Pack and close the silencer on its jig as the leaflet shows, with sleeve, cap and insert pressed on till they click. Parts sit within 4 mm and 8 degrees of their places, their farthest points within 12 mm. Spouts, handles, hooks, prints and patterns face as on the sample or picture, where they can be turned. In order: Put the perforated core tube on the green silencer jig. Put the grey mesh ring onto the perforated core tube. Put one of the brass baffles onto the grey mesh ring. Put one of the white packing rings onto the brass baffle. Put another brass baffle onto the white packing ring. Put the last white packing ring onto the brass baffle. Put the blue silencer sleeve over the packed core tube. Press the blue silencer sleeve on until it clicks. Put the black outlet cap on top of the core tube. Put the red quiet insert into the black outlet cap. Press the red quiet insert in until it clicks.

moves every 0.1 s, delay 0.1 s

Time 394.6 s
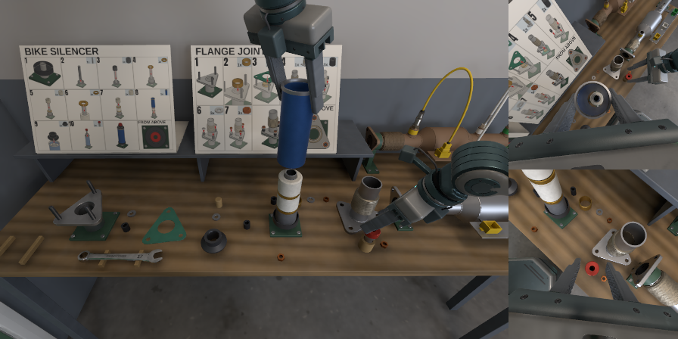C541 R577627346477591533582500557058e659543275 L528556363528592528571500429069e427500320 E500540

hold
hold
hold
hold
hold
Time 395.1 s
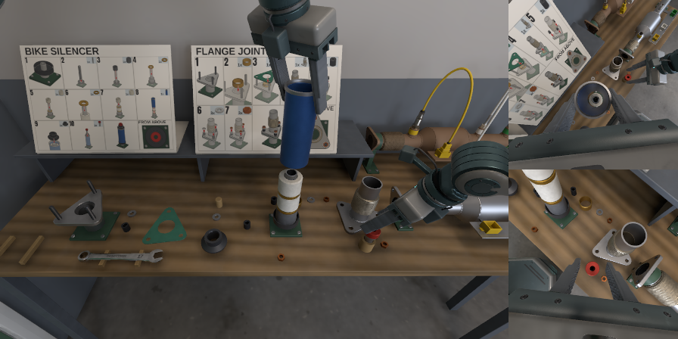C541 R577627346477591533582500557058e659543275 L528556363529591529571500429069e427500320 E500540

L497498498
hold
L497498498
hold
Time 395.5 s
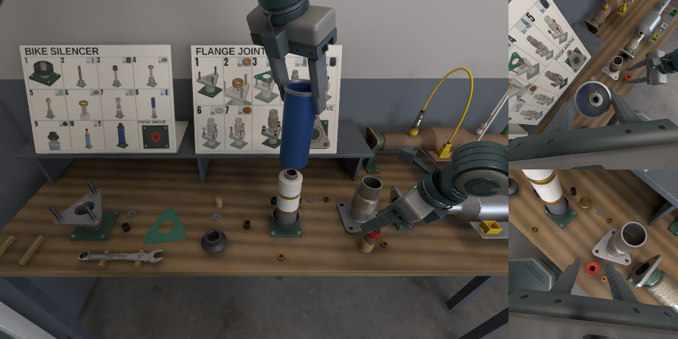C541 R577627346477591533582500557058e659543275 L528556363529591529571500429069e427500320 E500540

hold
L498508499
L498517499
L498524499
L498523499
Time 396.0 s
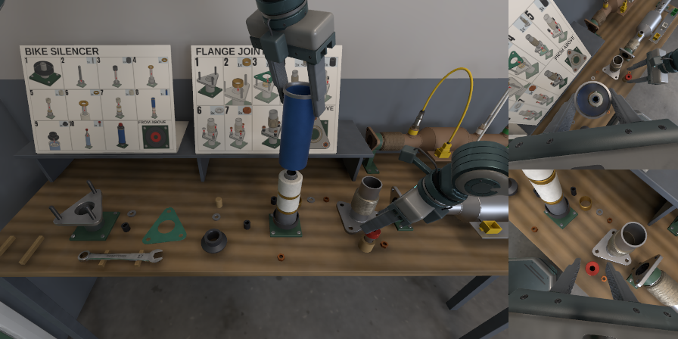C541 R577627346477591533582500557058e659543275 L527560363529591529571500429069e426502321 E500540

L498519498
L499516498
L499516498
L499520499
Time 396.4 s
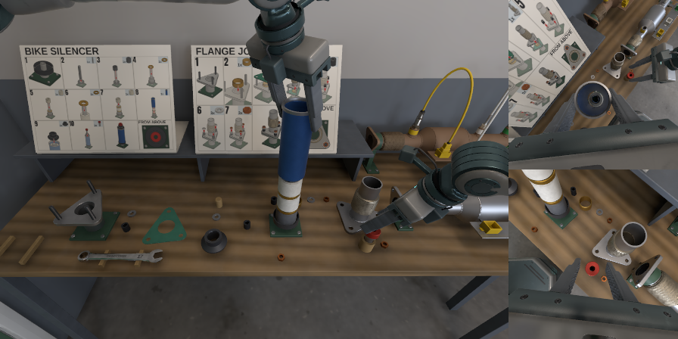C541 R577627346477591533582500557058e659543275 L527566363529591529571500429069e425504322 E500540

L499530499
L498541499
L498550498e501522511
L498555498e503524512
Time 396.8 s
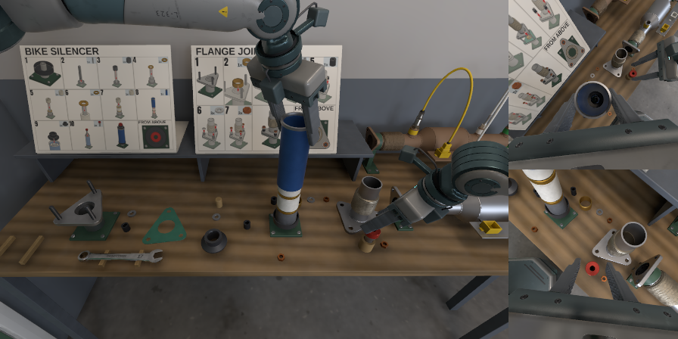C541 R577627346477591533582500557058e659543275 L527576363529591529571500429069e425508325 E500540

L499557498
L499555499
L499546498
L498536498
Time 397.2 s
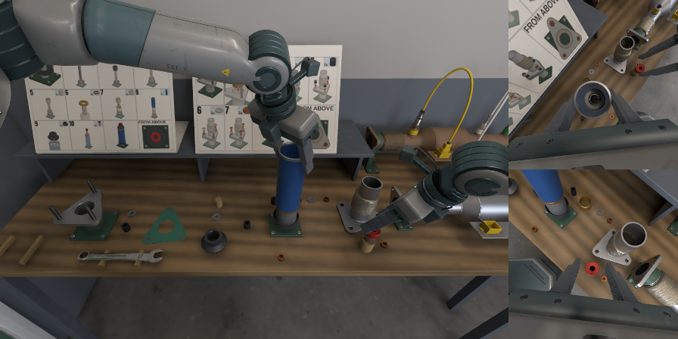C541 R577627346477591533582500557058e659543275 L527595363529591529571500429069e426517328 E500540

L499525498
L499518498
L499509499
hold
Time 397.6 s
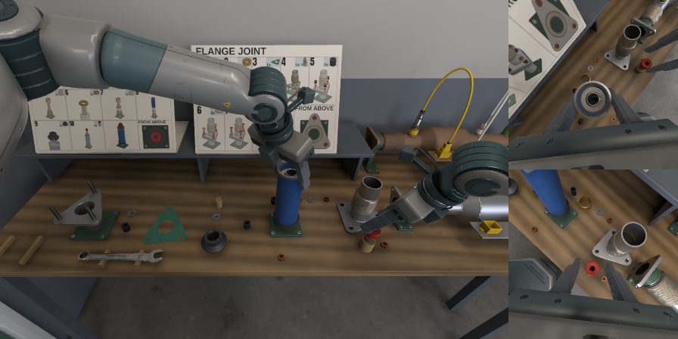C541 R577627346477591533582500557058e659543275 L527606363529591529571500429069e426523331 E500540

hold
L499500499500500500519
hold
hold
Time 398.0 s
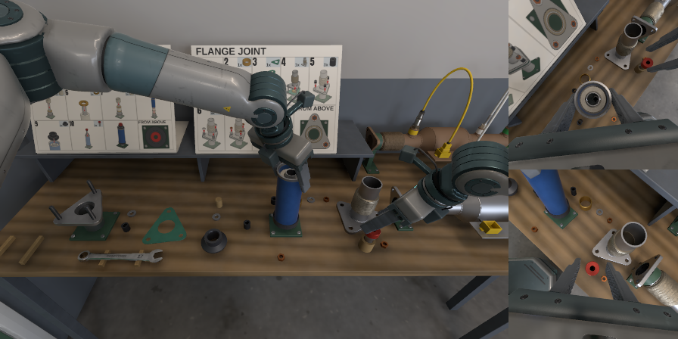C541 R577627346477591533582500557058e659543275 L527607363529591529571500429086e426524331 E500540

hold
L499497499
L499488499
L500478499e501488496
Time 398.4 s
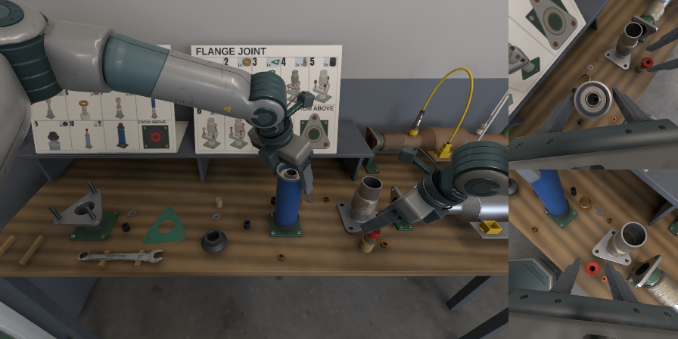C541 R577627346477591533582500557058e659543275 L527607363529591528571500429088e426523331 E500540

L500467500e501483494
L500464500e500481493
L499470500
L499481499
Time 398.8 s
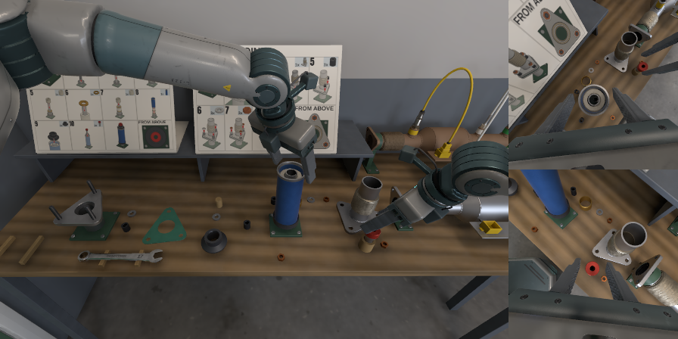C541 R577627346477591533582500557058e659543275 L528596364529591529571500429088e426517329 E500540

hold
hold
hold
L499499499500500500468
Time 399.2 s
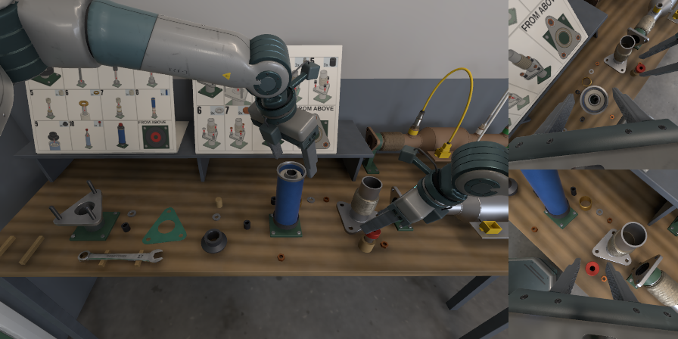C541 R577627346477591533582500557058e659543275 L528594364529591529571500429088e426516328 E500540

hold
hold
hold
L499500499
L499504499
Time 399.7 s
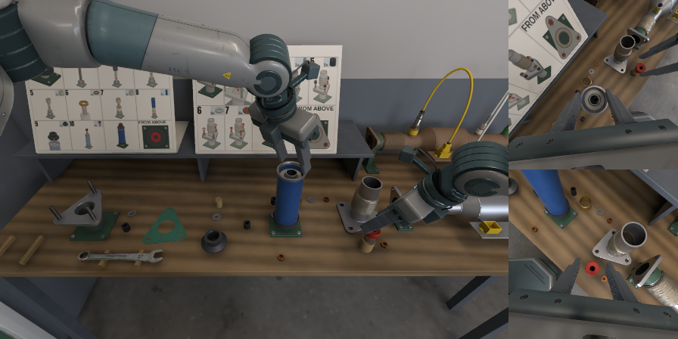C541 R577627346477591533582500557058e659543275 L528594364529591528571500429056e426516328 E500540

L499509499
L499513499
L499514499
L499516498
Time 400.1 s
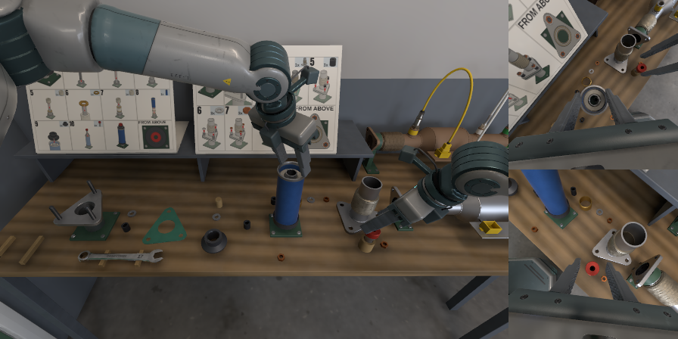C541 R577627346477591533582500557058e659543276 L528597364529591529571500429056e426518329 E500540

L499520499
L499520499
hold
hold
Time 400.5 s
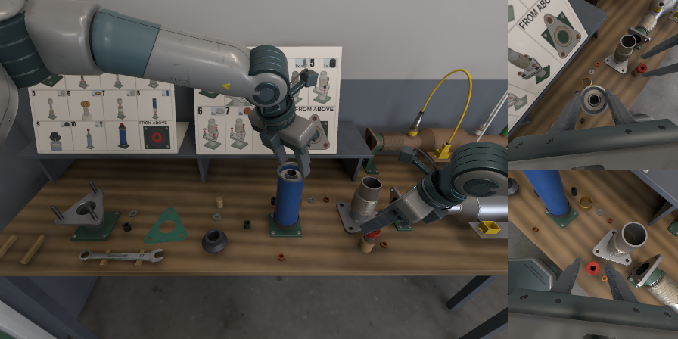C540 R577627347477591534582500557058e659543277 L528597365530591530571500429056e426518330 E500540

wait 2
L499507499
L496494498
L481486493
L464482488e466487487
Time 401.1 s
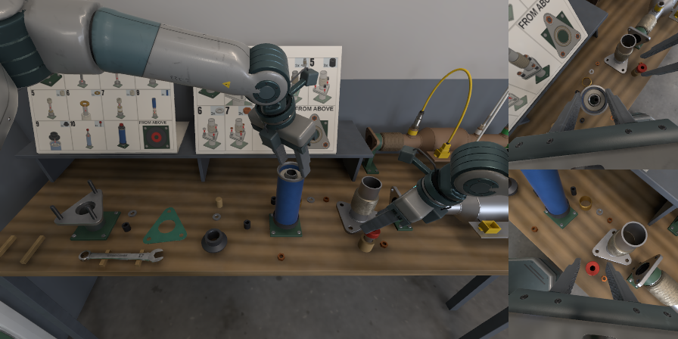C541 R577627346477591533582500557058e659543276 L527597364529591529570500429056e425517329 E500540

L448491482
L443510480500500500511
L444529481500500500500
L448541483
